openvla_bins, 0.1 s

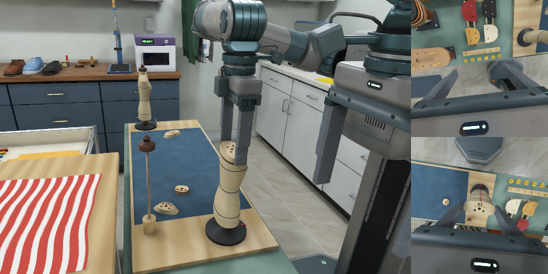R 59 26 615, -3 91 40, 25 40 -88, 88. L 191 84 352, -3 92 40, -27 -39 88, 128. Base. Camera 509, 3 -92 -40

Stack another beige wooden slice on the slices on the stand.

128 129 128 128 128 128 168 128 128 128 128 128 128 255 128 128 128
